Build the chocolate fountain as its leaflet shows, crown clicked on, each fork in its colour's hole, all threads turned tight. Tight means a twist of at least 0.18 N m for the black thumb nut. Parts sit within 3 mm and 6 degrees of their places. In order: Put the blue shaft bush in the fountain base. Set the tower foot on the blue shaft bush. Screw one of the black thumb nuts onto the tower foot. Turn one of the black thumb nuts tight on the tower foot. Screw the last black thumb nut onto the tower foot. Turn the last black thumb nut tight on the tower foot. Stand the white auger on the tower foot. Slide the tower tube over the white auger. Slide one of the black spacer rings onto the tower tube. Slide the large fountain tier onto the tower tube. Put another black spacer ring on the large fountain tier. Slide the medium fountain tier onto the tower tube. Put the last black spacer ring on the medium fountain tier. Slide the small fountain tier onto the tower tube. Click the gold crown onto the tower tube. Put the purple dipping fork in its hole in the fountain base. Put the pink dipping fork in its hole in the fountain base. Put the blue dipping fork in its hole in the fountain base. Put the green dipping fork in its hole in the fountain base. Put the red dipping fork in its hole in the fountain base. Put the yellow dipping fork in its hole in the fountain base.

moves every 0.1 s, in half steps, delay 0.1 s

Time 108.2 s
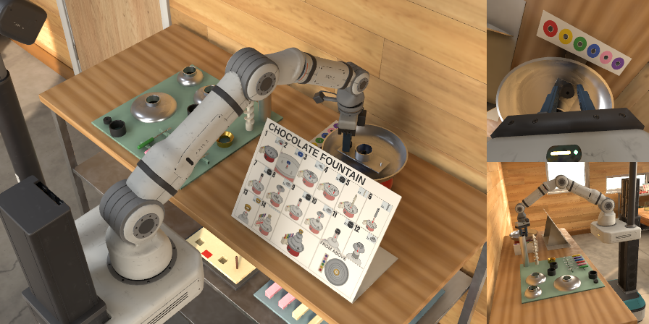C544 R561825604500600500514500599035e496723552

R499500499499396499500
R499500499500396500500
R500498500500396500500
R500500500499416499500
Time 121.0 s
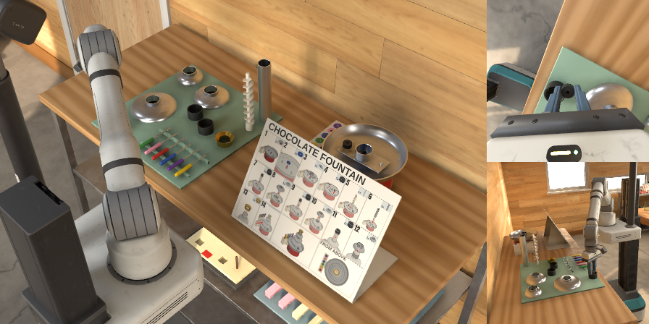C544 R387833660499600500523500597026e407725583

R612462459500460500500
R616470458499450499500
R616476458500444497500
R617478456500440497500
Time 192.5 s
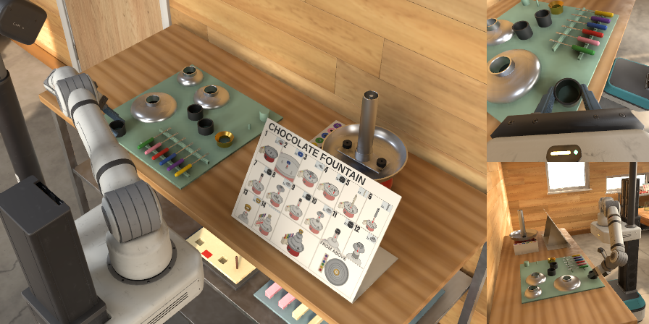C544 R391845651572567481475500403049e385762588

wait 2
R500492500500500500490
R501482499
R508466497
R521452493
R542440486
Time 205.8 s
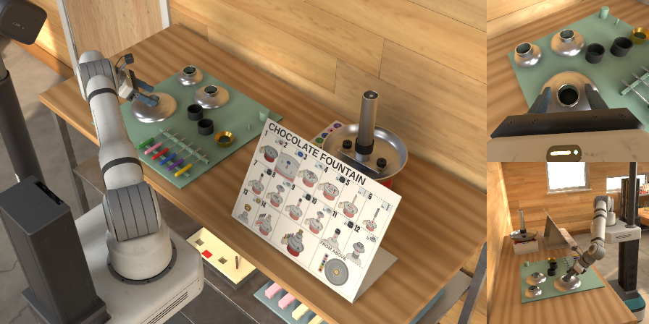C544 R416838681572567520526500404066e399754592

R500510500
hold
R500500500
R500500500500500500476
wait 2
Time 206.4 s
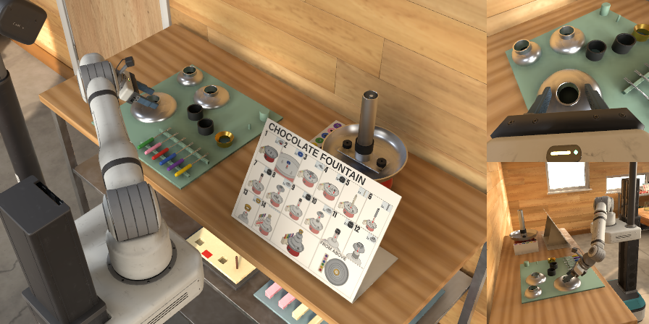C544 R416840681572567520526500404066e398756592

hold
hold
hold
hold
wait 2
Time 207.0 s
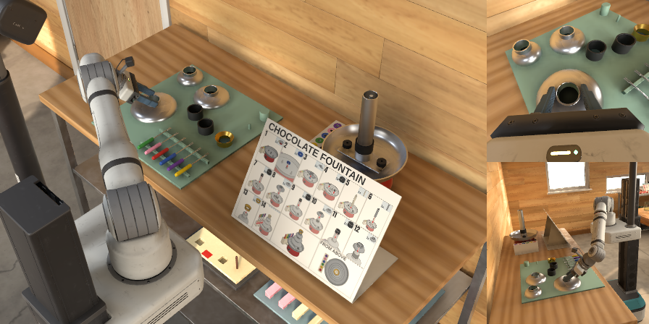C544 R416840681572567520526500404050e398756592

hold
hold
R500500500500500500490
hold
hold
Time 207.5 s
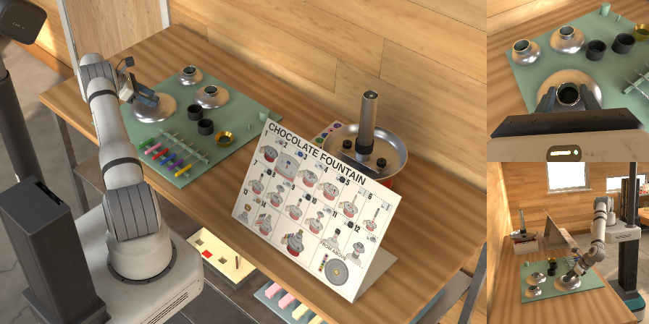C544 R416840681572567520526500404050e398756592

hold
hold
R500492500
R500482500
R507462496
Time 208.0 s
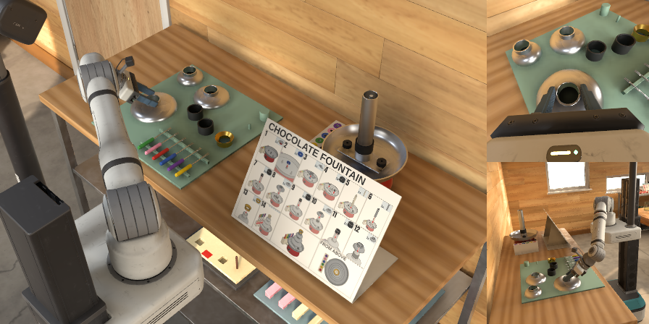C544 R416839681572567520526500404049e399755592

R518448487
R540436477
R561432465500502500500
R584432454500506497500
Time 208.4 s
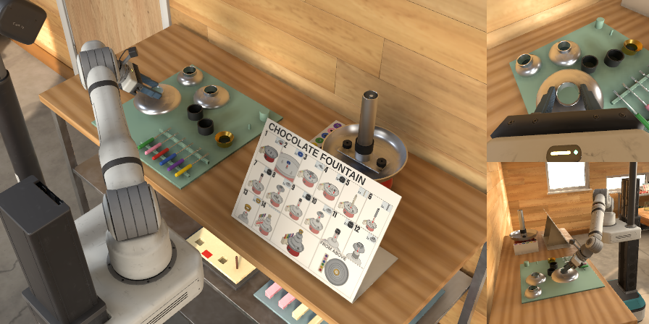C544 R422828678572567520527500404049e401744590

R596436444500510494500
R603440439500514494500
R608442438500518494500
R608442438501520493500
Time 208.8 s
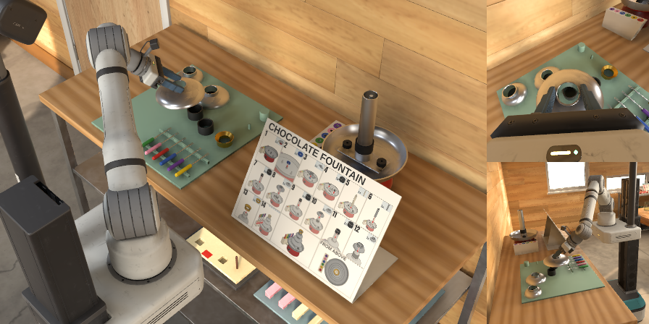C544 R443814666575565514519500402049e412724584

R606444437500520492500
R608444435500520492500
R609444437500520492500
R608444438500520492500
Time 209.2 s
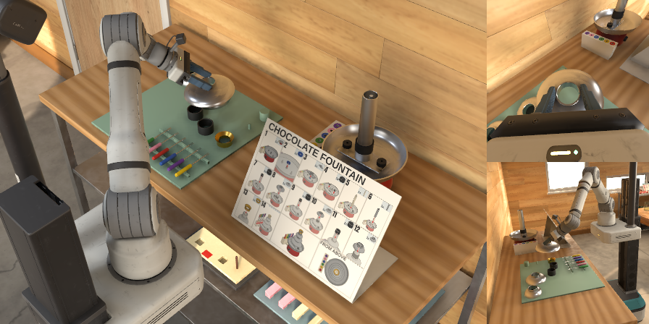C544 R467802652580560504504500400049e423712577

R606444437500520492500
R606444437500520492500
R606444437499520493500
R606444437497520492500
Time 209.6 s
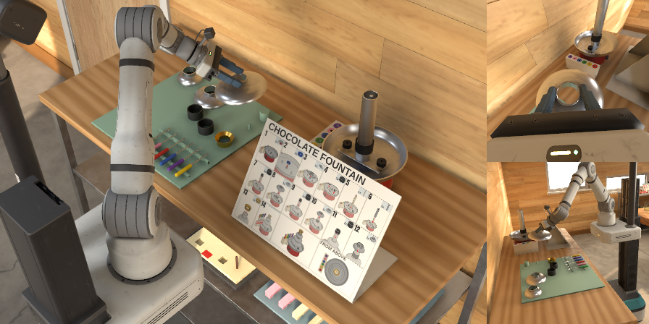C544 R491791639583556492490500401049e434704570

R606444437497520492500
R606446437497520492500
R605446435499518493500
R603446437499518493500
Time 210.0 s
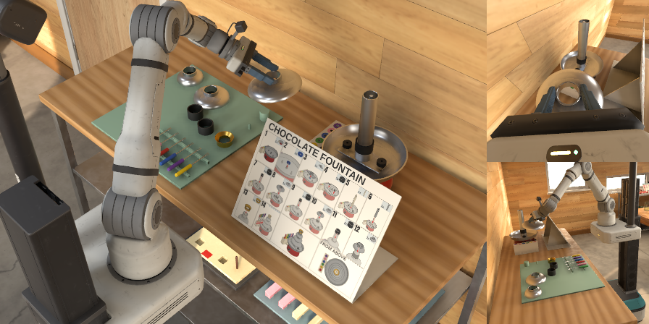C544 R514779625583551478475499403049e444699563

R606446437497518492500
R608452438497516492500
R608456438499512493500
R609462437499508496500
